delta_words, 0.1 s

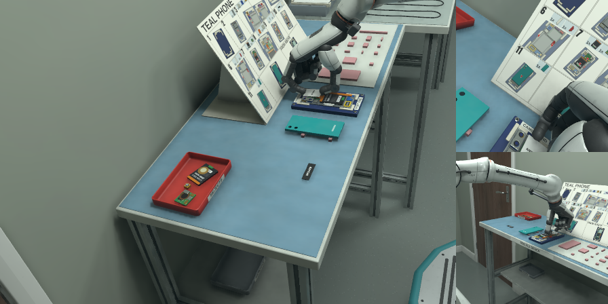R 126 695 1062, 0 99 -14, -95 4 31, 19, tips 24 38 155, 24 95 157, 9 63 94, -14 59 84, -31 58 76. Base. Camera 710, -9 63 77, 99 15 0

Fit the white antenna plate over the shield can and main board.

R right 0 tipaway 0 close 15t500502499i500498499m500500500r500500500l501500500 B500500500
